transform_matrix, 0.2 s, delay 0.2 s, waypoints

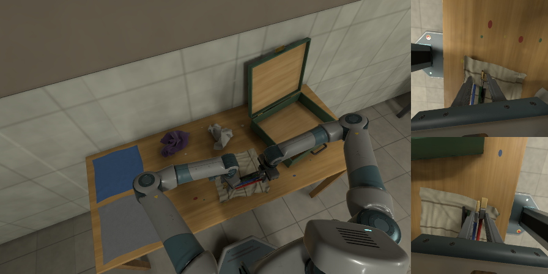R 460 -179 53, 0 0 -100, -100 4 0, 29. L 487 25 77, 0 0 -100, 97 25 0, 41. Base. Camera 139 231 1168, 52 -16 -84, -36 -93 -4
right matrix: -0.036 -0.999 0.001 0.460 -0.999 0.036 -0.002 -0.179 0.002 -0.001 -1.000 0.053; gripper: 0.029
left matrix: -0.248 0.969 0.001 0.487 0.969 0.248 0.000 0.025 0.000 0.001 -1.000 0.077; gripper: 0.041
base: 0.000 0.000 0.000

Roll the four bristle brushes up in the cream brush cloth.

right matrix: -0.014 -1.000 0.009 0.462 -1.000 0.014 -0.001 -0.133 0.001 -0.009 -1.000 0.038; gripper: 0.023
left matrix: -0.489 0.872 -0.006 0.464 0.872 0.489 0.006 0.059 0.008 -0.002 -1.000 0.091
